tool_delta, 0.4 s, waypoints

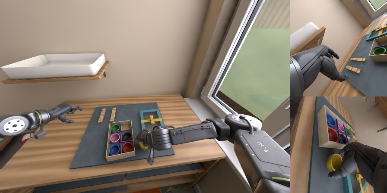R -6 509 278, 12 97 19, -84 0 54, 43, tips 12 1 105, 12 77 105, 5 37 62, -8 34 55, -18 33 50. L -354 370 350, 19 88 44, -43 47 -77, 37, tips 13 -6 105, 13 -72 106, 5 -37 62, -8 -34 56, -18 -33 50. Base. Camera 553, 0 58 81, 100 0 0

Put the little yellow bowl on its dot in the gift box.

R499499500500500500484t500511500i500488500m500500500l500500500 L500500500500500500499t500500499i500500500m500500500r500500500l499499500
